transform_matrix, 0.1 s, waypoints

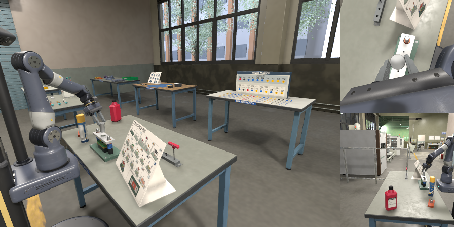R 365 43 210, 25 -41 -88, -86 -51 -1, 41. Base. Camera -31 -1090 580, 63 72 -29, 75 -67 -4
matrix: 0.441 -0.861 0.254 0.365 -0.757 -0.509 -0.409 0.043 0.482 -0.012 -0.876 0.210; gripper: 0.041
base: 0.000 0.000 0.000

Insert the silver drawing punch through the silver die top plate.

matrix: 0.443 -0.861 0.251 0.361 -0.756 -0.509 -0.411 0.042 0.482 -0.008 -0.876 0.200; gripper: 0.033
